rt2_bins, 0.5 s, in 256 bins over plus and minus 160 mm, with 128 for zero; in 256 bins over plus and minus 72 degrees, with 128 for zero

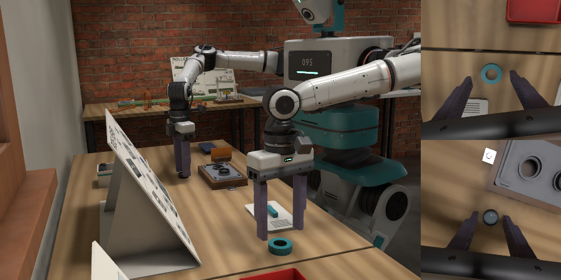R 523 -158 24, 0 0 -100, 0 100 0, 52. L 526 386 49, 0 0 -100, 100 1 0, 78. Base. Camera 964 995 416, -42 -88 -23, -90 44 -4

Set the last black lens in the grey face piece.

0 128 128 126 128 128 128 196 128 128 128 128 128 128 99 128 128 128
